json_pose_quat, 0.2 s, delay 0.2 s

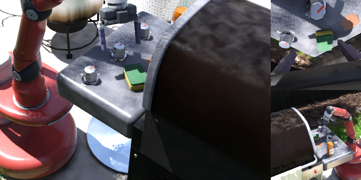R 520 54 975, 32 -21 -92, 51 86 -2, 110. Camera 1065 -716 1734, -36 59 -72, 81 58 7
{"arm": {"position": [0.520, 0.054, 0.975], "rotation": [0.185, 0.256, 0.947, -0.059], "gripper": 0.110}}

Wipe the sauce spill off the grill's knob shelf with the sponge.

{"arm": {"position": [0.575, 0.054, 0.948], "rotation": [0.220, 0.297, 0.926, -0.072]}}
